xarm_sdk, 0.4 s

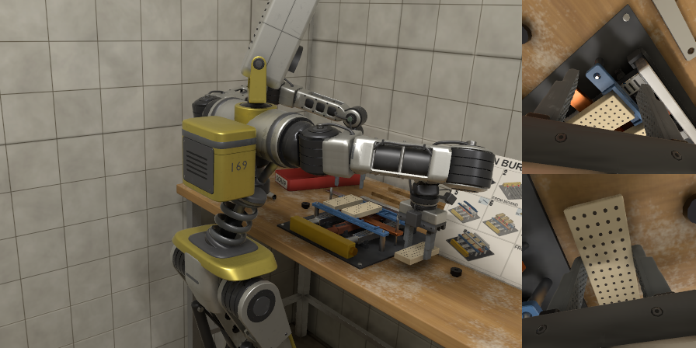R 358 -285 30, 0 0 -100, 0 -100 0, 49. L 460 57 99, 0 0 -100, 60 -80 0, 65. Base. Camera -728 -1010 602, 59 75 -29, 79 -61 3
right.set_servo_cartesian([357.6, -285.3, 30.3, -180.0, 0.1, -0.1])
right.set_gripper_position(380)
left.set_servo_cartesian([459.6, 57.5, 99.1, -180.0, -0.1, 37.2])
left.set_gripper_position(505)
base.move(0.0, 0.0, 0.0)

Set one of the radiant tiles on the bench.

right.set_servo_cartesian([357.0, -284.8, 31.1, -180.0, 0.1, -0.1])
right.set_gripper_position(303)
left.set_servo_cartesian([426.4, 38.2, 116.7, -179.7, 0.0, 20.3])
